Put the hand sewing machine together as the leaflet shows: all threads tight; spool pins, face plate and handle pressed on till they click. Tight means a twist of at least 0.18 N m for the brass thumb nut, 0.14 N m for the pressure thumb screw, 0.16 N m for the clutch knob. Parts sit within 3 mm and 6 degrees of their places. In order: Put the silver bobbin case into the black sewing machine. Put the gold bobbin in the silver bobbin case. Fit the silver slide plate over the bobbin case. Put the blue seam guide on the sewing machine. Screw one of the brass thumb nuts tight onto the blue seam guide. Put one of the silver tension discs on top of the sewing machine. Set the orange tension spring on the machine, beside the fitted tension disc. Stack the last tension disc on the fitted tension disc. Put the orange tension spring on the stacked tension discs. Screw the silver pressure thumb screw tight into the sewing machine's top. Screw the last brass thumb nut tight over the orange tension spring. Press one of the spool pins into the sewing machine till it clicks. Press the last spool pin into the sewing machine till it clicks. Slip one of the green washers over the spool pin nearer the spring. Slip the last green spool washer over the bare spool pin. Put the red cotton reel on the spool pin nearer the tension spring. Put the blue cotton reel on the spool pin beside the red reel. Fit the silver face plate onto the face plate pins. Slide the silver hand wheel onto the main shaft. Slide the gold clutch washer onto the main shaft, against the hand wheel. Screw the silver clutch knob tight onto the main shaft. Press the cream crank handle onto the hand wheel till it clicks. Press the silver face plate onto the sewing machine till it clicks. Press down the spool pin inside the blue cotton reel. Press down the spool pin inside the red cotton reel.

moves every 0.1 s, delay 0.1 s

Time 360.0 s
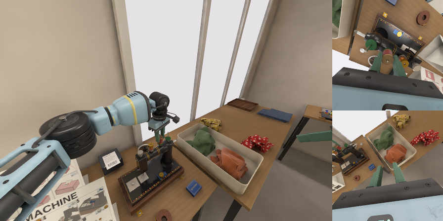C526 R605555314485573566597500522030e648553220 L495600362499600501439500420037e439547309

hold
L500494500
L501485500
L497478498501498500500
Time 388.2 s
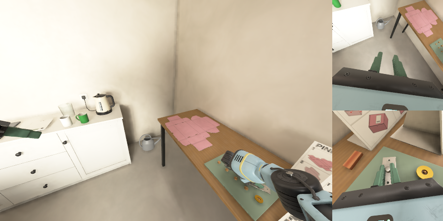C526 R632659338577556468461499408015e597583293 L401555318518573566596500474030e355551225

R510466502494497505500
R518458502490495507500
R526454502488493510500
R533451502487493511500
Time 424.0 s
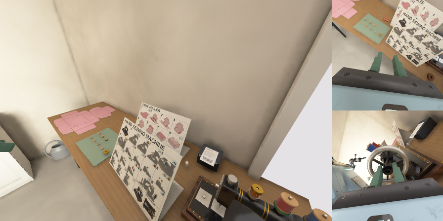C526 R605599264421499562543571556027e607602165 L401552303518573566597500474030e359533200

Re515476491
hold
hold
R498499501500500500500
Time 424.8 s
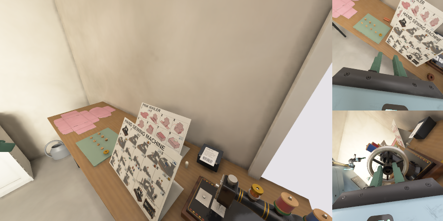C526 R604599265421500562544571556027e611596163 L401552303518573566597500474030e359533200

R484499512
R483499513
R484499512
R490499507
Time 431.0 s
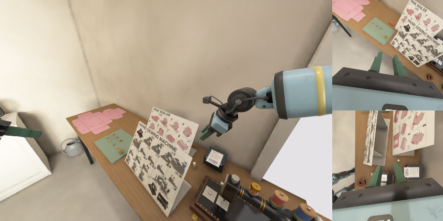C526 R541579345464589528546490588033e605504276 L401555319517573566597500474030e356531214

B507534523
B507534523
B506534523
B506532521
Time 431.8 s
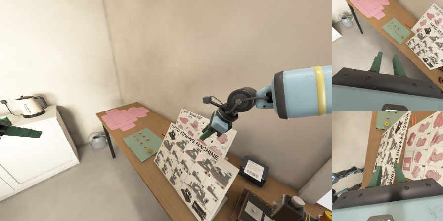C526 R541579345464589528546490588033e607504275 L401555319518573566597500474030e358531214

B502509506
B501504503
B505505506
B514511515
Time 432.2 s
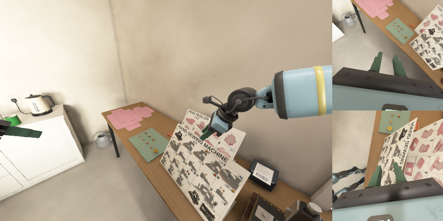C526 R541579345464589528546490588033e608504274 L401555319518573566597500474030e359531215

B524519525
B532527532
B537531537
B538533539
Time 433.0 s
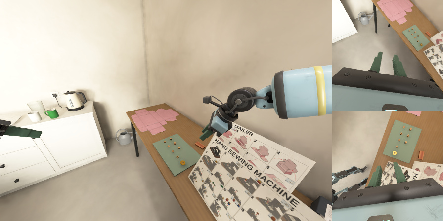C526 R541579345464589528546490588033e608504274 L401555319518573566597500474030e359531214

B507506507
hold
hold
hold
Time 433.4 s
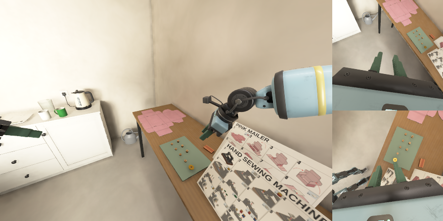C526 R541579345464589528546490588033e608504274 L401555319518573566597500474030e359531214

hold
hold
hold
hold
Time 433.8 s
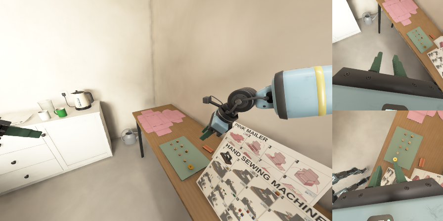C526 R541579345464589528546490588033e608504274 L401555319518573566597500474030e358531214

hold
hold
hold
R501499500
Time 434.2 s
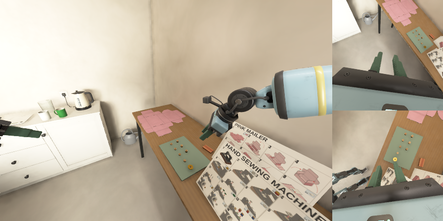C526 R541579345464589528546490588033e607504274 L401555319517573566597500474030e358531215

R504498500500501500500
R508496501501502500500
R512494502501503500500
R517492503501505500500
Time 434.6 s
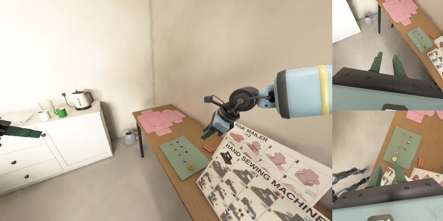C526 R544578346465589530547489587033e609503272 L401555319517573566597500474030e358531215

R521490503501506500500
R524487503502507500500
R528486502502508500500
R532484501502509501500
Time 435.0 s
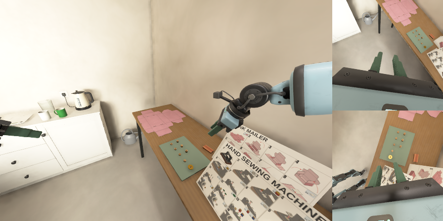C526 R552574347467588534554488583033e612502268 L401555319517573566597500474030e358531215

R535484500502510501500
R537483499502511502500
R539482497502511503500
R540483494502512503500
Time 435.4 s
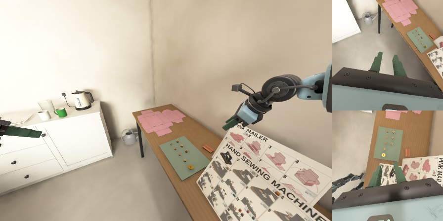C526 R569566347472586543568487572033e621502255 L401555319518573566597500474030e358531215

R541484492502512504500
R541485491502512505500
R540489488502513506500
R539493486501513506500
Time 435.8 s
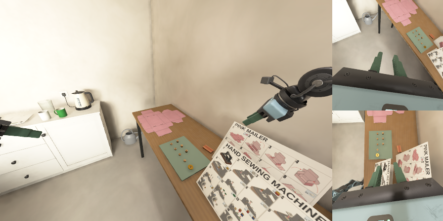C526 R588559343474582550581490557033e630505242 L401555319518573566597500474030e358531215

R538498484500512505500
R536502483499511505500
R532505483499510506500
R528509483499510507500
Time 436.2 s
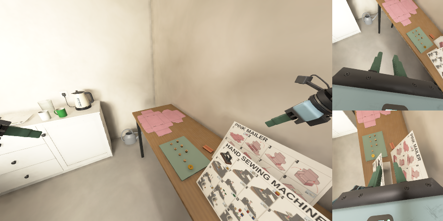C526 R604558336476580555591498542033e638514229 L401555319518573566597500474030e358531215

R522512484498509508500
R516514486497508509500e513528484
R512515488498507508500e512532488
R508515491498505507500e510531491
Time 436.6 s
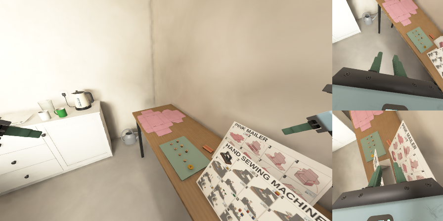C526 R613563329474578556595511529033e643527222 L401555319518573566597500474030e358531215

R504514493497504506500e508529497
R501511496497504505500e507529500
R497513498497503505500e506530504
R493512501497502504500e505530506
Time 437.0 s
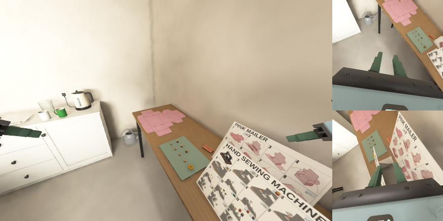C526 R615568326471578556595520523033e646536221 L401555319517573566597500474030e358531215

R490510503498501503500e502528511
R486510505497500503500e502526514
R482506506498500502500
R480505508498499501500e499518520
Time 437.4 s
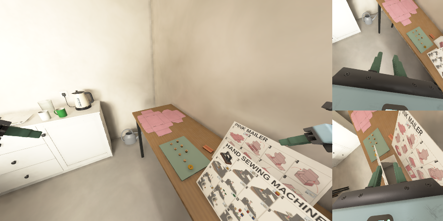C526 R609573328467578553594527520033e647551227 L401555319517573566597500474030e358531215

R479502509498498501500
R477499510499498500500
R477500509499498498500e495509526
R477496509499498497500e495504524
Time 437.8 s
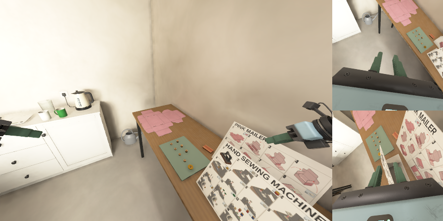C526 R600575332465579550594527522033e646557238 L401555319517573566597500474030e358530215

R478494509499498497500e494502525
R479494509500498496500e494500523
R480494508501498495500e493498523
R481490507501499495500e493495521
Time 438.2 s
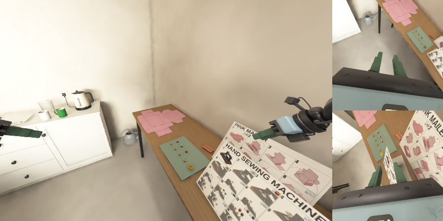C526 R591573335468581549594523524033e644557246 L401555319517573566597500474030e358530215

R484490507501499495500e493494519
R488489506501500495500e493493517
R490490506501501494500e494492515
R492489506502501494500e494491514
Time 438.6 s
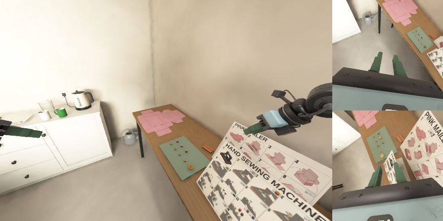C526 R584568339475583550596514525033e640554257 L401555319517573566597500474030e358531215

R493489505502501495500e495492512
R494490504502501495500e495492510
R495491503502501496500e495493508
R496491502502501497500e496493506
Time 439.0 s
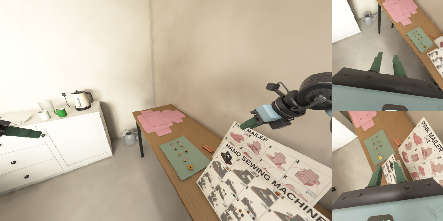C526 R581563341482583553597505524033e638550261 L401555319517573566597500474030e358530214

R497494502501501497500e497494506
R497495502501501497500e497497506
R498496502e498497503
R499498501
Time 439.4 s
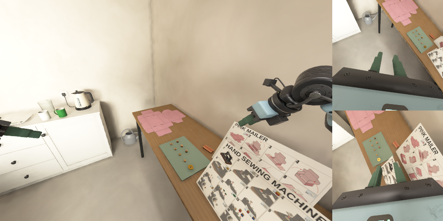C526 R579560342487583555597501523033e637548263 L401555318517573566597500474030e358530214

R500500500
hold
hold
R493508508499495495514
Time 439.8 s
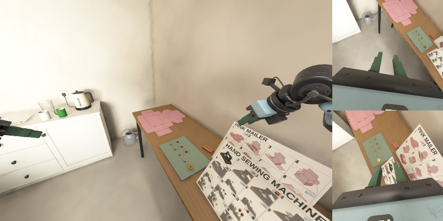C526 R579560342487583555597501523033e636548264 L401555319517573566597500474030e358530215

R485518517496489491500
R478527525493483488500
R474532530492478486500
R471537531491475485500
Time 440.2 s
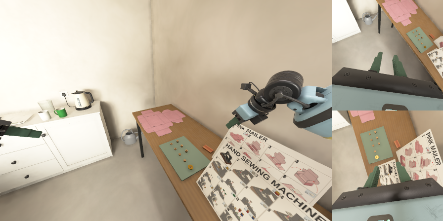C526 R571571352489589544588488546047e627549277 L401555319517573566597500474030e358530215

R471538530490474485500
R472540528490472486500
R473542526490472488500
R473545523489472490500
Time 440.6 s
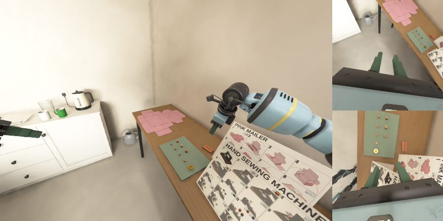C526 R558589365494597525557483580047e609552293 L401555319517573566597500474030e358530215

R475546519489473491500
R477549515491475493500
R479552511492477495500
R483554506493481497500
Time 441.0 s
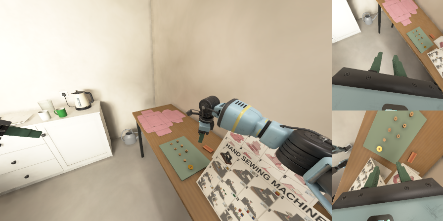C526 R548610372499600508521493598047e589559302 L401555319517573566597500474030e358530215

R486556501494485498500
R489556496496489498500
R491556492498492499500
R494554490
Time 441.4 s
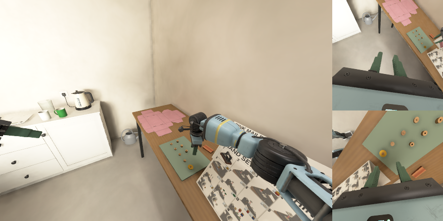C526 R542636370501600500502500600047e578570303 L401555319517573566597500474030e358530215

R497552489
R499542492
R499529495
R499514498
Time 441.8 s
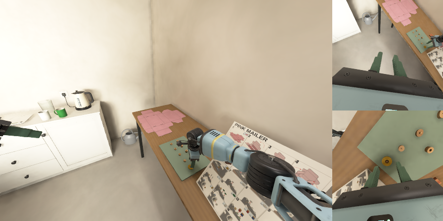C526 R541654367500600500502500600047e576579301 L401555319517573566597500474030e358530215

R500505499
hold
hold
R501506501
R501512501
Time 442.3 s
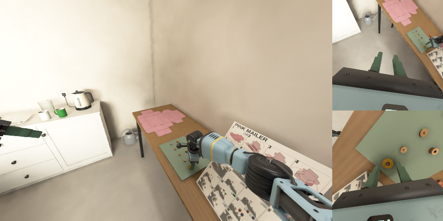C526 R541656367500600500502500600047e575581300 L401555319517573566597500474030e358530215

R500514500500499500500
R500512501
R500508501
R500504500
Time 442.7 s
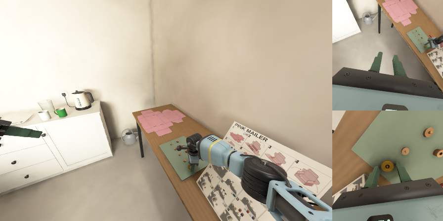C526 R541661367500600500501500600047e572583300 L401555319517573566597500474030e358530215

hold
R500501500
R500500500500500500482
R500500500
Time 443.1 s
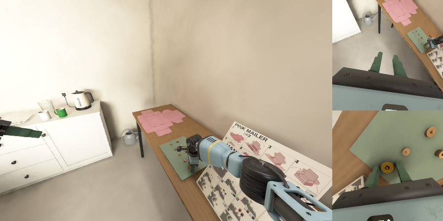C526 R541662367500600500501500600046e572583300 L401555319517573566597500474030e358530215

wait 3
R500500500500500500495
hold
hold
R500491500
R499480500
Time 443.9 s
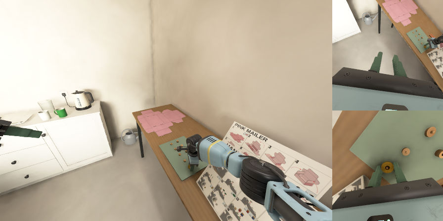C526 R541662367500600500501500600033e573582300 L401555319517573566597500474030e358530215

R499471502
R498466502
R498456502
R499447501499500500500
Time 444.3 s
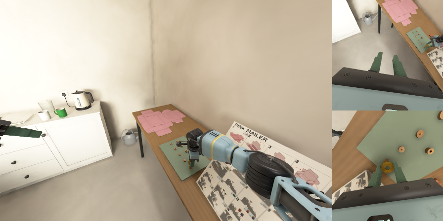C526 R541648367500600501501499600033e578575302 L401555319517573566597500474030e358530215

R501442497499500503500
R505442492499501506500
R510445485500501509500
R512447479500500512500
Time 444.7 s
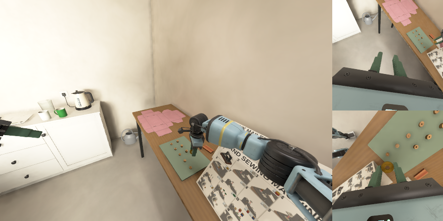C526 R542626366496600500502500600033e586567302 L401555319518573566597500474030e358530215

R514450474500500515500
R516451470500501517500
R517453468501501517500
R517454467501501517500
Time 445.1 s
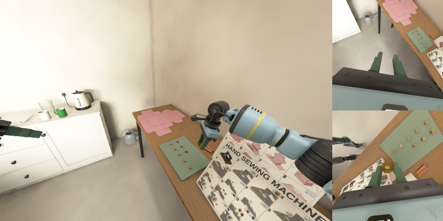C526 R549600354473596503503498600033e612560290 L401555319518573566597500474030e358530215

R516455466500501516500
R514457467500500514500
R511465473500500511500
R508475481500500507500
